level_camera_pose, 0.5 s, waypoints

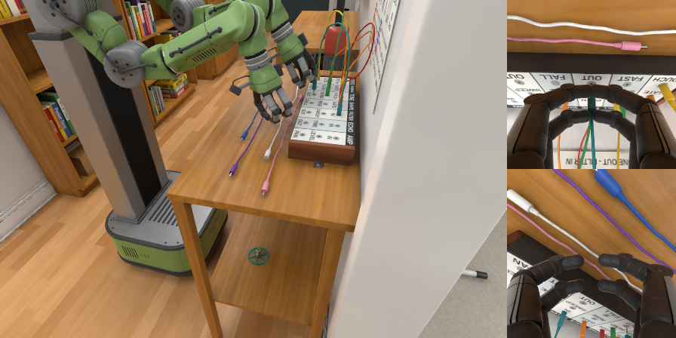R 48 384 710, 30 95 -6, -39 18 90, 16, tips 18 -16 130, 18 16 131, -18 16 130, -18 -16 130. L 157 342 848, 52 84 -15, 27 0 96, 0, tips 19 4 131, 18 -5 131, -18 -8 131, -18 10 131. Base. Camera 1183, -3 61 79, 100 4 0
R512596427530595494461518590016t500500500i500500500m500500500r500500500 L539585462552584485527500596000t500500500i500500500m500500500r500500500 B500500500

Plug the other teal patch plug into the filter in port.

Rt500500501 L539588462t500481484i500528475m500528478r500472477
